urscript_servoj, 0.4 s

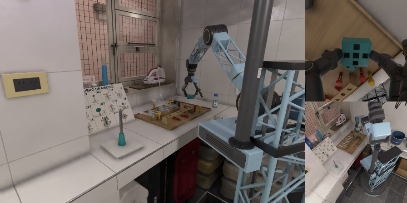R joints 3 44 -11 77 7 59 103, 841 -144 131, -1 -3 -100, -46 -89 3, 52, tips 0 -39 176, 30 98 175, 0 36 178, -30 98 175. Torso joints 501. Base. Camera -502 727 503, 90 -34 -27, -35 -94 1
servoj([0.0540, 0.7701, -0.1922, 1.3482, 0.1178, 1.0359, 1.7981])
rq_move(169)
set_thumb([0.000, -0.039, 0.176])
set_index([0.030, 0.098, 0.175])
set_middle([0.000, 0.036, 0.178])
set_ring([-0.030, 0.098, 0.175])
set_torso([0.501])
set_base([0.000, 0.000, 0.0000])

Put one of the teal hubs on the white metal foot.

servoj([-0.0546, 0.6050, -0.1811, 1.5760, 0.0893, 0.9652, 1.8024])
rq_move(194)
set_thumb([0.000, -0.018, 0.171])
set_index([0.030, 0.098, 0.176])
set_middle([0.000, 0.006, 0.169])
set_ring([-0.030, 0.098, 0.176])
set_base([0.000, 0.000, 0.0003])
